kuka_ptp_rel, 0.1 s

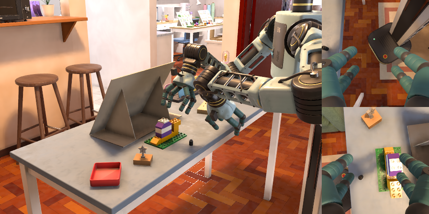R joints 36 15 -46 110 37 -90 92, 484 12 958, 30 41 -86, 82 -57 2, 73, tips 19 -43 131, 19 46 131, -19 46 131, -19 -46 131. L joints 23 75 -40 130 106 -76 12, 294 158 952, -31 -52 -79, -86 51 0, 58, tips 19 37 131, 19 -37 131, -19 -37 131, -19 37 131. Torso joints 734. Base. Camera 363 1147 1353, 15 -93 -33, -99 -15 -1

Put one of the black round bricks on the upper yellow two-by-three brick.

R: PTP_REL {A1 -5.24, A2 2.15, A3 -0.68, A4 2.87, A5 -4.30, A6 5.59, A7 1.33}
R: GRIP(50.9)
R: SET_thumb({thumb_x 0.0, thumb_y 3.4, thumb_z -0.3})
R: SET_index({index_x 0.0, index_y -2.7, index_z 0.0})
R: SET_middle({middle_x 0.0, middle_y -2.7, middle_z 0.0})
R: SET_ring({ring_x 0.0, ring_y 2.5, ring_z 0.0})
L: PTP_REL {A1 -0.02, A2 0.05, A3 0.01, A4 0.04, A5 0.01, A6 0.04, A7 -0.01}
L: GRIP(58.2)
